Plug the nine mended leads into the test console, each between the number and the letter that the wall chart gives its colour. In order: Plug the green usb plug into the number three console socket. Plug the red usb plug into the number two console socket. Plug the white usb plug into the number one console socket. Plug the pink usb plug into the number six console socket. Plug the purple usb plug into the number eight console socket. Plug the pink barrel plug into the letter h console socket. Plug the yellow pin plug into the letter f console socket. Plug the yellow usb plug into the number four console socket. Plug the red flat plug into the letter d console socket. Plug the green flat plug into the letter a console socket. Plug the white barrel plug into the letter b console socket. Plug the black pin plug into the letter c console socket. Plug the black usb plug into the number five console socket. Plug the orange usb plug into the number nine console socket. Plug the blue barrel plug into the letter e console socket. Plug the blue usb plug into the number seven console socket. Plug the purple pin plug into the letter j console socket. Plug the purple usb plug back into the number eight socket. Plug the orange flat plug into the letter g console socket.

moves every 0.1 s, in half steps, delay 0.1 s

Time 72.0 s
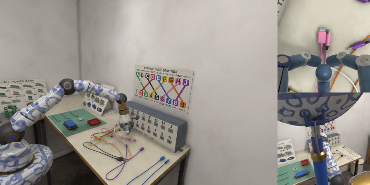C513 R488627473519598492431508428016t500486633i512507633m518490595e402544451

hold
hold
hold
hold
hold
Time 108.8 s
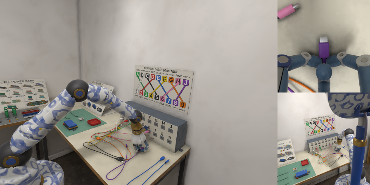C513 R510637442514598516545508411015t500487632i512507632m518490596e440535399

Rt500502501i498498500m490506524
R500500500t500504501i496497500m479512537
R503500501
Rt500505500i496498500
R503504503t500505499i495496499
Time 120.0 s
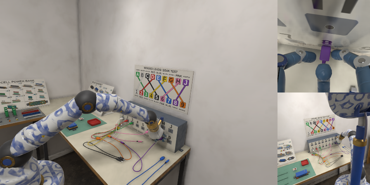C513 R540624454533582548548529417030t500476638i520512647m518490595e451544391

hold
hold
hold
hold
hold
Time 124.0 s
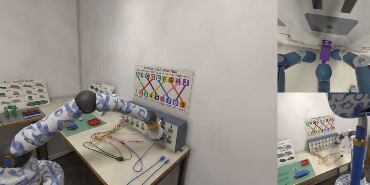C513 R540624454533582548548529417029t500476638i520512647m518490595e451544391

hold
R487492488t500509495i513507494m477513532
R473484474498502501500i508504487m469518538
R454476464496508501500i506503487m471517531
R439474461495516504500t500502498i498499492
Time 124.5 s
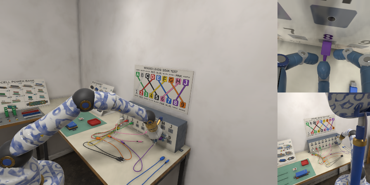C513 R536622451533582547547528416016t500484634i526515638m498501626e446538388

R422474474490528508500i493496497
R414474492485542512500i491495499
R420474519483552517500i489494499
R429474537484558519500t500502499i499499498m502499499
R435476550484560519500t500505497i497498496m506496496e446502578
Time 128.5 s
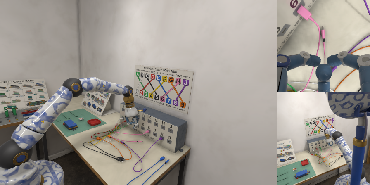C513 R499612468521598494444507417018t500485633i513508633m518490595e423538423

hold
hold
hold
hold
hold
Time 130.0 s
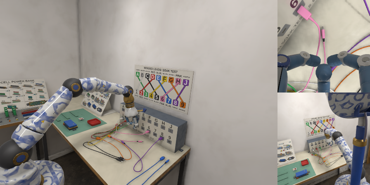C513 R499612468521598494444507417018t500485633i513508633m518490595e423538423

hold
hold
hold
hold
hold
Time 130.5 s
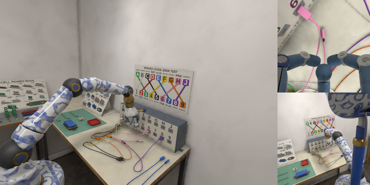C513 R499612468521598494444507417018t500485633i513508633m518490595e423538423

hold
hold
hold
hold
hold
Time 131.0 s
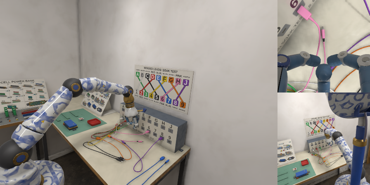C513 R499612468521598494444507417018t500485633i513508633m518490595e423538423

hold
hold
hold
hold
hold
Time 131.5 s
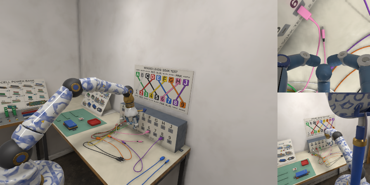C513 R499612468521598494444507417018t500485633i513508633m518490595e423538423

hold
hold
hold
hold
hold
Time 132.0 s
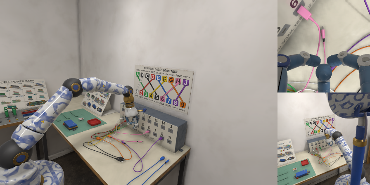C513 R499612468521598494444507417018t500485633i513508633m518490595e423538423

hold
hold
hold
hold
hold
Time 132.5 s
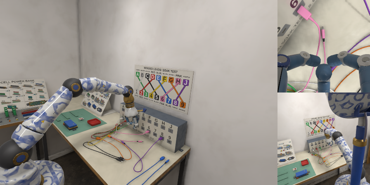C513 R499612468521598494444507417018t500485633i513508633m518490595e423538423

hold
hold
hold
hold
R501502497
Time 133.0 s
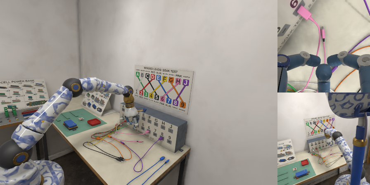C513 R499612468521598494444507417018t500485633i513508633m518490595e423538423

R512510487500490500500
R523524475500482500500
R518548478501486502500
R506568493
R502578499
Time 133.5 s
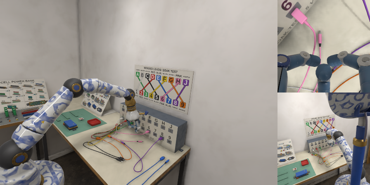C513 R502620465520598496452506413018t500485633i513508633m518490595e426539422

R499576498
R499558498
R499536503
R499516509
R499506515
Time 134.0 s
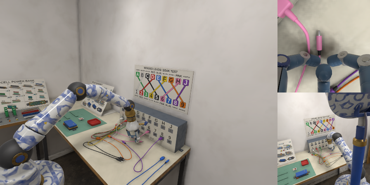C513 R503635465520598496452506413018t500485633i513508633m518490595e428544425

R500506513
R500508504
R504508500
R511504500
R515502499
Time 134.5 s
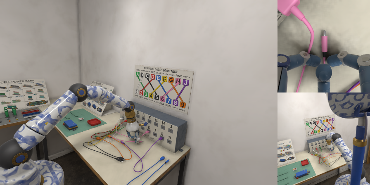C513 R503637467521598496452506413018t500485632i513508633m518490595e429546426

R515502499
R509504501
R503506501
R500506500
hold
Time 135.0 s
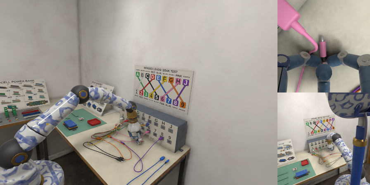C513 R505637467521598496452507413017t500486632i513508632m518490595e430547427

hold
R500502500
R500494500
R500482500
R500478500499494498500
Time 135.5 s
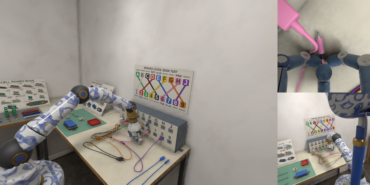C513 R506637467521598496452506413018t500485632i513508633m518490595e430547426

R503480501500488500500
R503488503500486500500
R503494501500488500500
R502496499
R502498499500498500500
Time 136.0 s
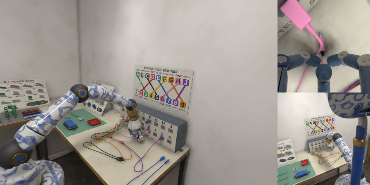C513 R506633468521598498461506408018t500485632i513508633m518490595e430545425

hold
hold
hold
hold
hold
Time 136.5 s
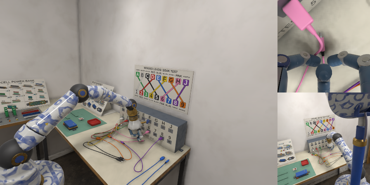C513 R506633468521598498461506408018t500485632i513508633m518490595e430545425

hold
hold
hold
hold
hold
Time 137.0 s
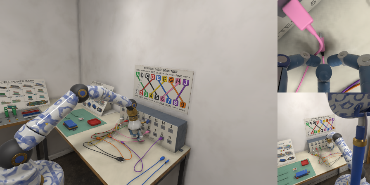C513 R506633468521598498461506408018t500485632i513508633m518490595e430545425

hold
hold
hold
hold
hold
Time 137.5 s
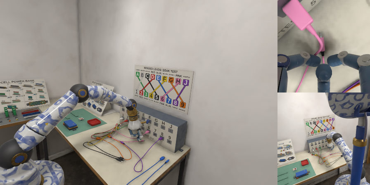C513 R506633468521598498461506408018t500485632i513508633m518490595e430545425

hold
hold
hold
hold
hold
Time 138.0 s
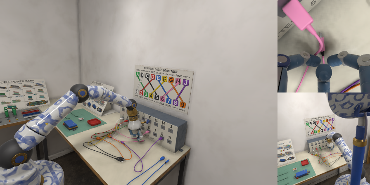C513 R506633468521598498461506408018t500485632i513508633m518490595e430545425

hold
hold
hold
hold
hold
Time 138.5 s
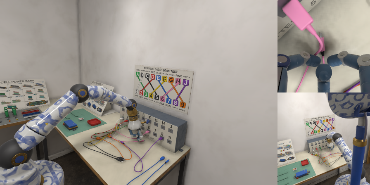C513 R506633468521598498461506408018t500485632i513508633m518490595e430545425

hold
hold
hold
hold
hold
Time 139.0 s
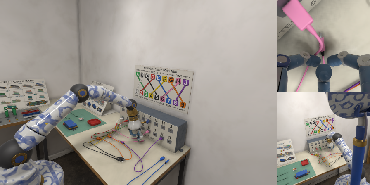C513 R506633468521598498461506408018t500485632i513508633m518490595e430545425

hold
hold
hold
hold
hold
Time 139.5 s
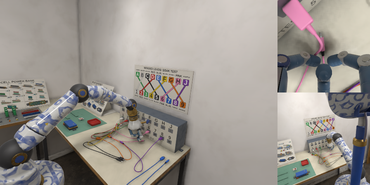C513 R506633468521598498461506408018t500485632i513508633m518490595e430545425

hold
hold
hold
hold
hold
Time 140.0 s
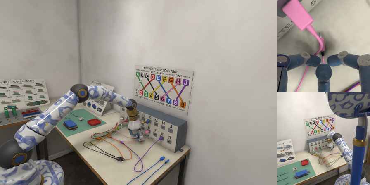C513 R506633468521598498461506408018t500485632i513508633m518490595e430545425

hold
hold
hold
hold
hold
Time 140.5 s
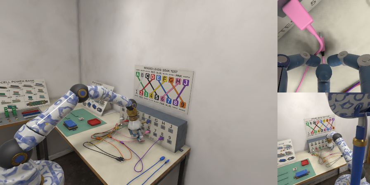C513 R506633468521598498461506408018t500485632i513508633m518490595e430545425

hold
hold
hold
hold
hold
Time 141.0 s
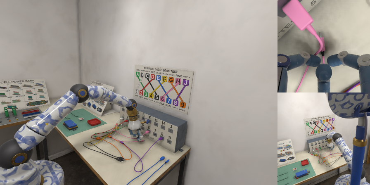C513 R506633468521598498461506408018t500485632i513508633m518490595e430545425

R505504502502486493500
R512510504503476486500
R509516501502482489500
R503520501
R501520502
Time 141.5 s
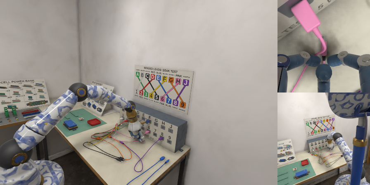C513 R508635468528596502473510404018t500485632i513508633m518490595e429544424

R503514501
R502508499
hold
hold
hold
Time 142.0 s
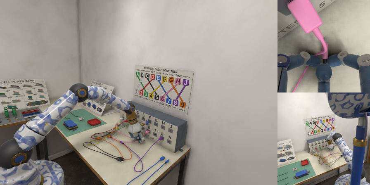C513 R508637468528596502473510404017t500486631i513508632m518490595e429545425

hold
R502502499
R502500499
hold
hold
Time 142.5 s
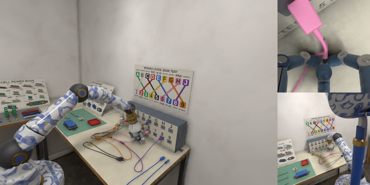C513 R509637468528596502473510404017t500486632i513508633m518490595e430545425

R500500500t500503501i497498500m487507530
Rt500505501i496497500m482510537
Ri496497500
Rt500505501i495498500
Rt500506500i495497499
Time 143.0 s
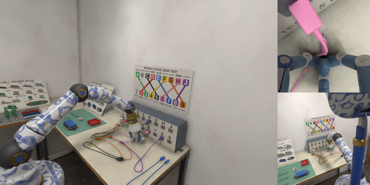C513 R508637469528596502473510404006t500489633i511507634m508496623e429545425

Rt500506499i494496499
R501506497t500507498i494495498
R503506497t500507498i493494497
Rt500508498i493494497
hold
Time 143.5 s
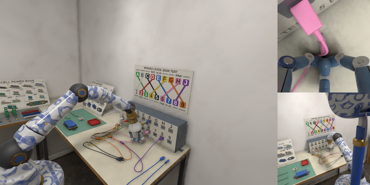C513 R509636469528596502473510404002t500492635i507507635m508497624e430545425

Ri493494497
Rt500506495i493494494m495501506
Rt500510492i488491489m499498502
Rt500513489i484488485m503496500
Ri490493492m505495492
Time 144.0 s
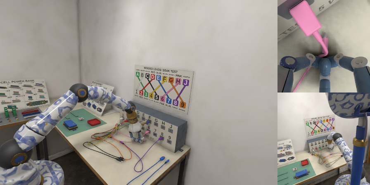C513 R509636468528596502473510404000t500494635i506506635m509497624e430545425

Rt500513490m505495492
Rm505495491
Rm505496492
Rt500511491i491491493m505497491
hold
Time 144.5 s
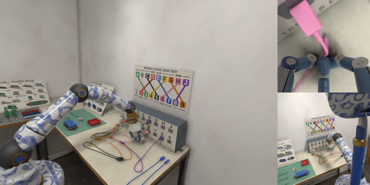C513 R509636469528596502473510404006t500496634i506508634m517490613e430545425

Rm502499495
Rm500500496
hold
hold
hold
R499502498
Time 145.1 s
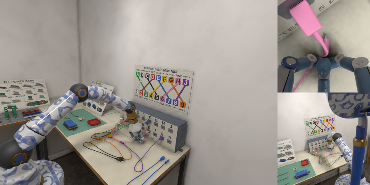C513 R509636469528596502473510404008t500496634i506507634m519489605e430545425

R499498496
R498498490m500500496
R501498485
R500498483m500500496
R500498483m500500496
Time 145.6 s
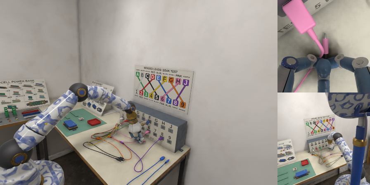C513 R509636466528596502473510404007t500496634i506508635m519489601e429543423

Rm500500496
hold
R500500500m499500497
hold
hold
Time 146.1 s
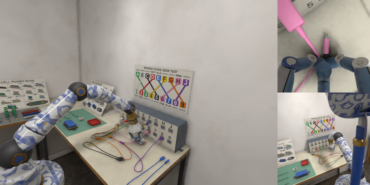C513 R509636464528596502473510404007t500496634i506508635m518489596e429542423

hold
hold
hold
hold
hold
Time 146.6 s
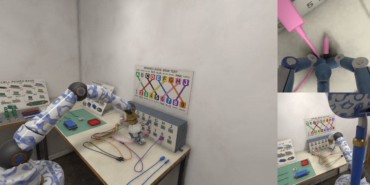C513 R509636464528596502473510404007t500496634i506508635m518489596e429542423

hold
hold
hold
hold
hold
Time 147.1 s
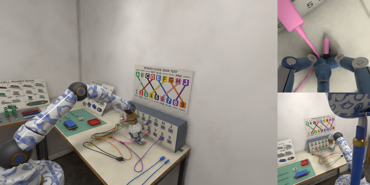C513 R509636464528596502473510404007t500496634i506508635m518489596e429542423

hold
hold
hold
R496500495501504502500
R493500492499508503500
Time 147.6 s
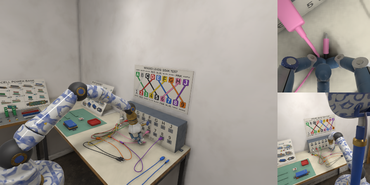C513 R509636464528596502472510404007t500496634i506508635m518489596e429542422

R491498486499512503500
R487500481500514504500
R485500478500516506500
R486500480498518507500
R487500481498516507500
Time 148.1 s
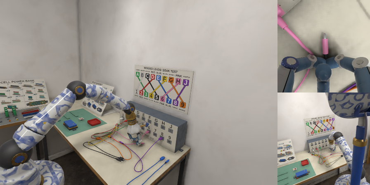C513 R505636460524597499460509409007t500496634i506508635m518489596e428541422

R490500485500514504500
R494504489e502498495
R497510497e505502496
hold
hold
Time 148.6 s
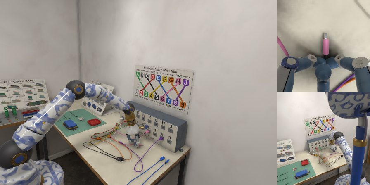C513 R504637457522598497453507412007t500496634i506508634m518489596e428540421

hold
hold
hold
hold
hold
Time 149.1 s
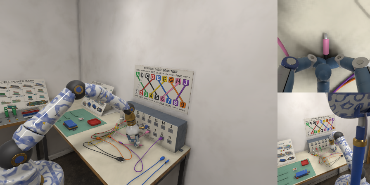C513 R504637457522598496453507412007t500496634i506508634m518489596e428540421

hold
hold
hold
hold
hold
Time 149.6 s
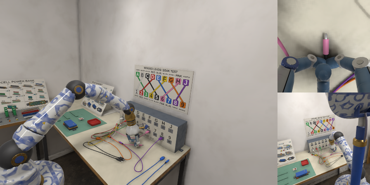C513 R504637457522598496453507412007t500496634i506508634m518489596e428540421

hold
hold
hold
hold
hold
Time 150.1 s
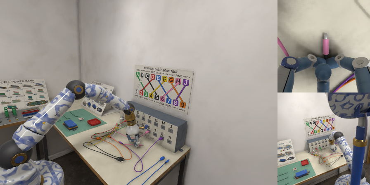C513 R504637457522598496453507412007t500496634i506508634m518489596e428540421

hold
hold
hold
hold
hold
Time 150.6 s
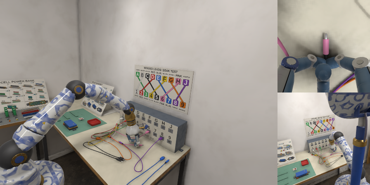C513 R504637457522598496453507412007t500496634i506508634m518489596e428540421

hold
hold
hold
hold
hold
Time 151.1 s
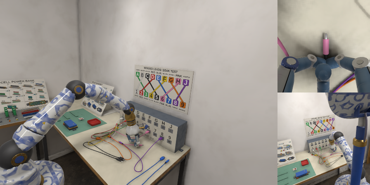C513 R504637457522598496453507412007t500496634i506508634m518489596e428540421

hold
hold
hold
hold
hold
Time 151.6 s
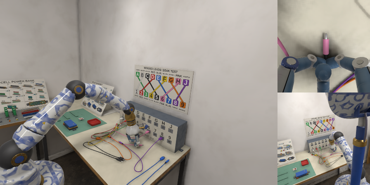C513 R504637457522598496453507412007t500496634i506508634m518489596e428540421

hold
hold
hold
hold
hold
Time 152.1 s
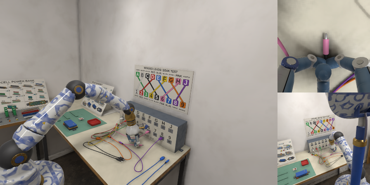C513 R504637457522598496453507412007t500496634i506508634m518489596e428540421

hold
hold
hold
hold
hold
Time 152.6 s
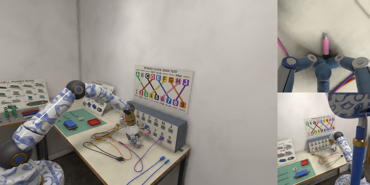C513 R504637457522598496453507412007t500496634i506508634m518489596e428540421

hold
Rt500504496i497495498m497502510
R499504498t500492498i502497498m478513533
Rt500486498i508500497m472517534
R500502500t500486498i509500497m475515524
